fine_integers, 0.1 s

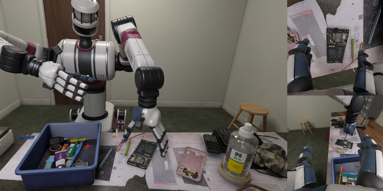R 669 77 237, 0 94 -34, 100 0 0, 126, tips 0 -75 145, 23 74 147, 0 74 147, -23 74 147. L 762 284 60, 0 0 -100, -44 -90 0, 126, tips 0 75 146, 23 -74 147, 0 -74 147, -23 -74 147. Camera 1277 206 431, -93 12 -35, 10 99 6
66900,7712,23731,-14633,-14592,-10250,12610,0,-7538,14505,2303,7371,14671,0,7369,14672,-2303,7367,14672,76162,28407,6039,30601,-7073,-34,12610,0,7474,14580,2303,-7425,14660,0,-7427,14675,-2303,-7425,14660

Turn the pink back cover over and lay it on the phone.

66927,7699,23749,-14633,-14591,-10250,12610,0,-7528,14510,2303,7360,14675,0,7360,14675,-2303,7360,14675,76282,30114,6139,30570,-7204,-34,11099,0,6374,14480,2303,-6225,14660,0,-6227,14675,-2303,-6225,14660
